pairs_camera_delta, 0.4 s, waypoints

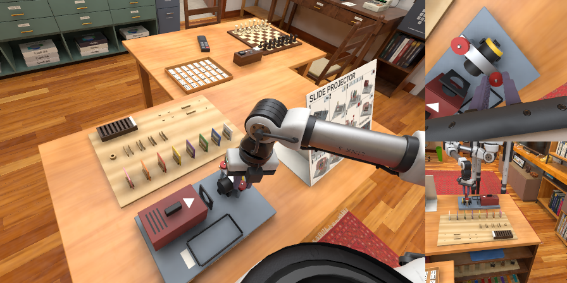R 78 110 554, -9 66 75, 99 -1 14, 23. Base. Camera 578, 9 -66 -75

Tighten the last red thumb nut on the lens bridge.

position x=+0 y=+0 z=+0 rotation rx=-4.9 ry=+34.1 rz=+38.0 grip=-11 | base forward=+0 left=-1 turn_left=+0.0
